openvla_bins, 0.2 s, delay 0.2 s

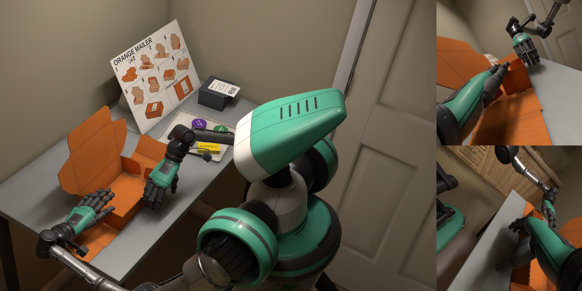R -172 172 1831, -13 76 63, -49 50 -71, 88, tips 15 -4 125, 21 98 125, 4 98 125, -12 99 122, -27 98 105. L -361 244 1756, 31 33 89, -36 91 -22, 29, tips 56 -104 74, 27 -143 97, 4 -153 102, -18 -145 98, -41 -121 87. Base. Camera 2158, 12 -76 -64

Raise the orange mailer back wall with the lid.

128 128 128 128 128 128 233 128 128 128 128 128 128 128 128 128 128 128 128 128 128 128 128 131 131 129 126 131 78 128 128 128 128 128 128 128 128 128 128 128 128 129 127 128 128 128 128
